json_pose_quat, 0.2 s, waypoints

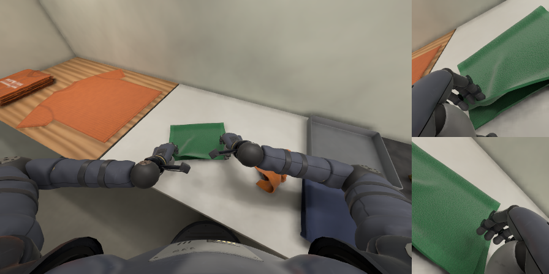R 464 -80 49, 15 11 -98, 98 10 16, 60, tips 15 9 124, 21 84 125, 4 84 125, -13 85 122, -28 87 109. L 417 133 47, 20 -9 -98, -98 -3 -19, 51, tips 15 -15 124, 21 -78 125, 4 -83 126, -13 -78 122, -28 -80 110. Base. Head 0 52. Camera 126 0 567, 62 0 -78, 0 -100 0
{"right": {"position": [0.464, -0.080, 0.049], "rotation": [0.016, 0.663, 0.743, 0.092], "gripper": 0.060, "thumb": [0.015, 0.009, 0.124], "index": [0.021, 0.084, 0.125], "middle": [0.004, 0.084, 0.125], "ring": [-0.013, 0.085, 0.122], "little": [-0.028, 0.087, 0.109]}, "left": {"position": [0.417, 0.133, 0.047], "rotation": [0.038, -0.710, 0.695, -0.101], "gripper": 0.051, "thumb": [0.015, -0.015, 0.124], "index": [0.021, -0.078, 0.125], "middle": [0.004, -0.083, 0.126], "ring": [-0.013, -0.078, 0.122], "little": [-0.028, -0.080, 0.110]}, "base": [0.000, 0.000, 0.000], "head": [0.000, 0.901]}

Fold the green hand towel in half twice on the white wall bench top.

{"right": {"ring": [-0.012, 0.085, 0.122], "little": [-0.027, 0.087, 0.110]}, "left": {"position": [0.420, 0.133, 0.046], "rotation": [0.053, -0.708, 0.694, -0.117], "gripper": 0.042, "thumb": [0.015, -0.019, 0.124], "index": [0.021, -0.073, 0.125], "middle": [0.004, -0.078, 0.126], "ring": [-0.013, -0.073, 0.122], "little": [-0.028, -0.077, 0.110]}}
